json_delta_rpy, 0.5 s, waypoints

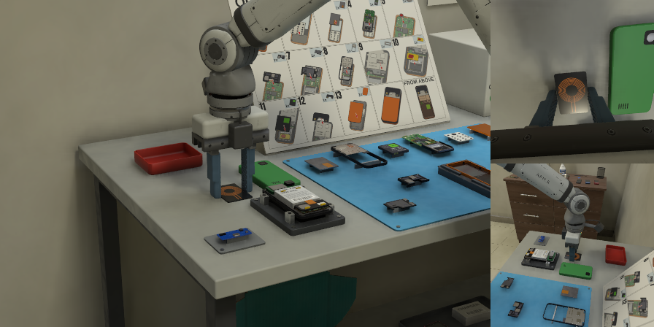R 604 -51 12, 0 0 -100, -59 -80 0, 44. Camera 48 1010 490, 42 -84 -34, -90 -44 -1

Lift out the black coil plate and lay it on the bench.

{"arm": {"position": {"x": -1.2, "y": 1.1, "z": 10.2}, "rotation": {"roll": 0.1, "pitch": 0.1, "yaw": 0.0}, "grip": 0.51}}
